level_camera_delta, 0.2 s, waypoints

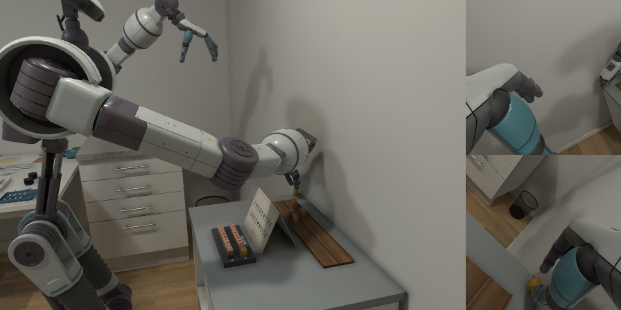R 238 555 1348, 23 97 11, -33 -3 94, 11, tips 22 36 153, 24 80 155, 9 54 92. L -152 36 1560, 0 100 0, -97 0 -22, 119, tips 21 14 152, 30 -130 154, 6 -130 154. Base. Camera 619, -1 30 95, 100 3 0

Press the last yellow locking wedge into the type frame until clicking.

R506505506500500500499t500500500i500500500m500499499 L500500500 B500500500
